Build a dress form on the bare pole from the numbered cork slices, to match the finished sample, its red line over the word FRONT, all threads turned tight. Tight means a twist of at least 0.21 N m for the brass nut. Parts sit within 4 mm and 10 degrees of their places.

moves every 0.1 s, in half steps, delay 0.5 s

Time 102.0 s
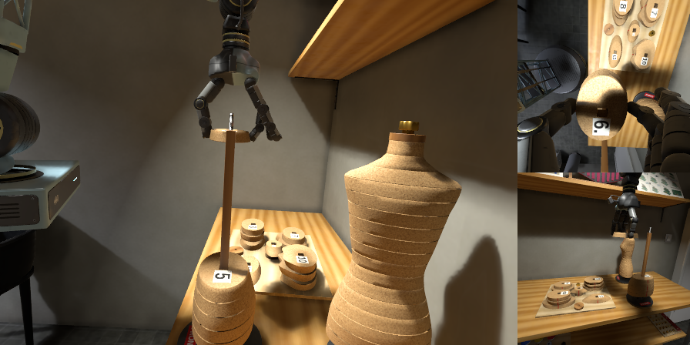C509 R483501413501600501600499503082t500443676i530594676m500549678r470603674e379384395

R477474389
R483484387
R491492393
R494496410500498502500
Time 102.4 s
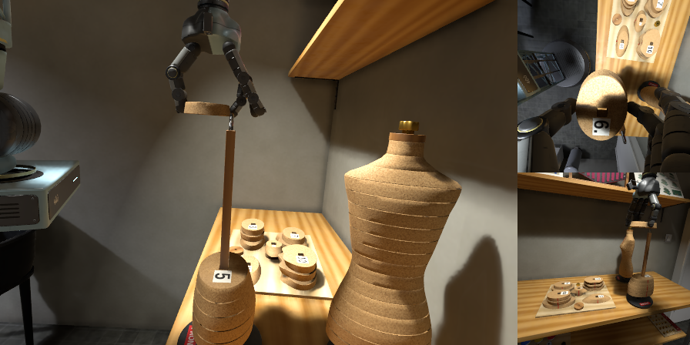C509 R473488395501600501600499504082t500443676i530594676m500549678r470603674e363383388

R497500440
R499500472
hold
hold
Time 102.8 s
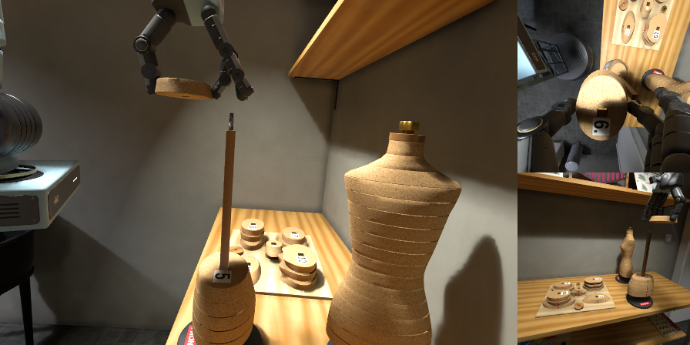C509 R468483373501600500600499505082t500443676i530594676m500549678r470603674e357384385

R502500500498500500500
R508500504t500528496m500458489
R537500528t500526497m500460491
R572500555t500524497m500462491
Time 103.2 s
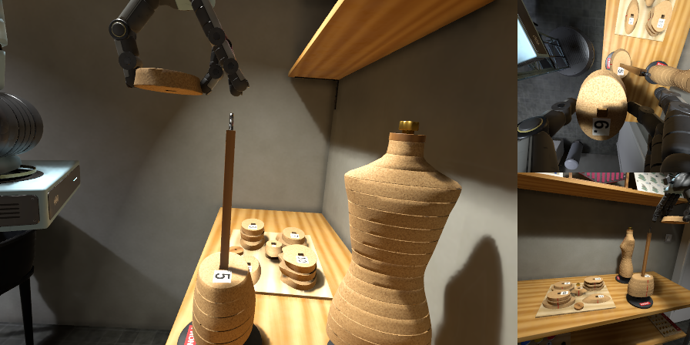C509 R467482360500600501600500506082t500443676i530594676m500549678r470603674e359384385

R591502568m500464492
R585502566t500523497m500465492
R564508549t500522498m500466493
R542520534
